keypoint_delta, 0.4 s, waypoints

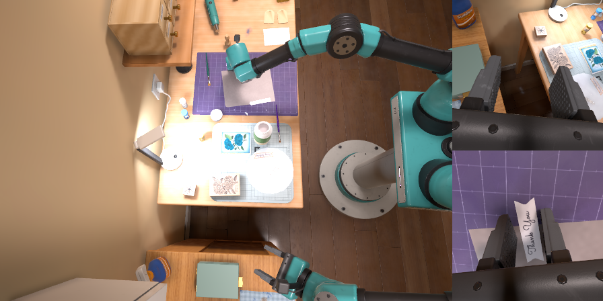R -27 1094 696, -5 94 34, 98 -1 18, 30. L 53 767 -110, -80 46 38, 43 0 90, 56. Camera 1118, -7 97 25, 100 7 0

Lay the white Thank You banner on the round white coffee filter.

R499504502500501500500501500 L500500500
